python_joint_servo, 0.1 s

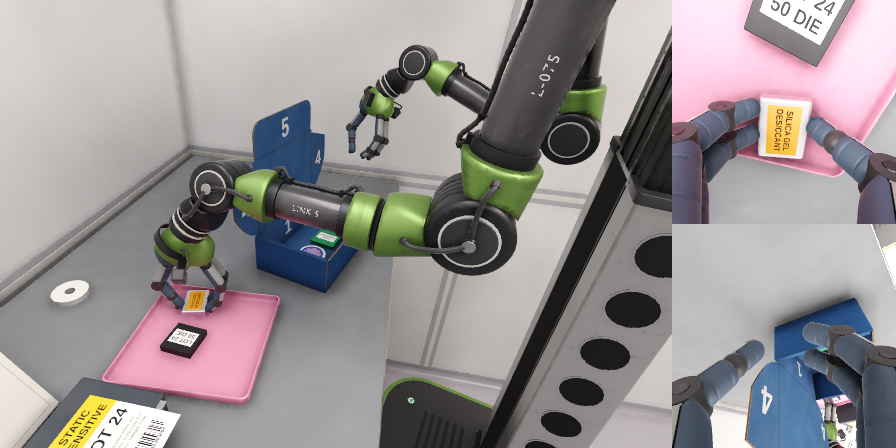R joints 7 -20 130 9 -66 -157, 421 -194 154, 14 37 -92, -93 37 1, 30, tips 0 -24 146, 12 23 146, -12 23 146. L joints 7 0 93 -18 -57 -151, 520 301 21, 0 0 -100, 86 51 0, 35, tips 0 26 145, 12 -26 146, -12 -26 147. Torso joints 752. Base. Camera 108 674 512, 33 -78 -53, -91 -42 6
right.servo_j([0.124, -0.342, 2.269, 0.149, -1.153, -2.743])
right.gripper.move(0.030)
right.move_thumb(0.000, -0.024, 0.146)
right.move_index(0.012, 0.023, 0.146)
right.move_middle(-0.012, 0.023, 0.146)
left.servo_j([0.118, -0.002, 1.619, -0.317, -0.988, -2.631])
left.gripper.move(0.035)
left.move_thumb(0.000, 0.026, 0.145)
left.move_index(0.012, -0.026, 0.146)
left.move_middle(-0.012, -0.026, 0.147)
torso.move(0.752)
base.move(0.000, 0.000, 0.000)

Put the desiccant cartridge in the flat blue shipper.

right.move_middle(-0.012, 0.023, 0.147)
left.servo_j([0.118, -0.006, 1.671, -0.308, -1.034, -2.648])
left.gripper.move(0.020)
left.move_thumb(0.000, 0.016, 0.143)
left.move_index(0.012, -0.019, 0.145)
left.move_middle(-0.012, -0.018, 0.145)
